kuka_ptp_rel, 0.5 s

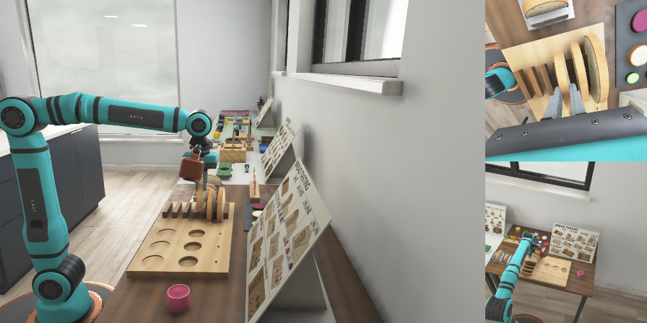R joints 17 -7 105 0 82 95, 562 -150 123, 0 0 -100, 93 -37 0, 15. Base. Camera 318 -1196 520, 34 90 -27, 94 -35 1

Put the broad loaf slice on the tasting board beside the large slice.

PTP_REL {A1 0.00, A2 0.15, A3 2.82, A4 0.00, A5 -2.98, A6 0.00}
GRIP(10.1)
